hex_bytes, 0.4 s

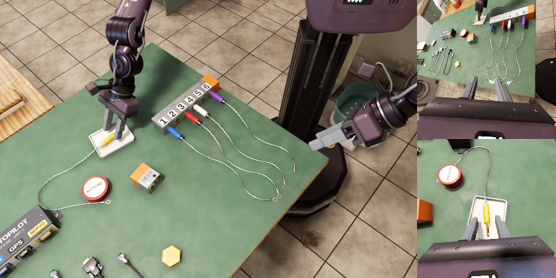R -308 724 518, -36 84 -41, -76 0 65, 38. L 206 548 355, -69 72 4, 53 46 71, 40. Camera 757, -4 83 55, 100 4 0

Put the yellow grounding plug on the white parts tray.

8A180A4C0800800800A69800800800800800800A22
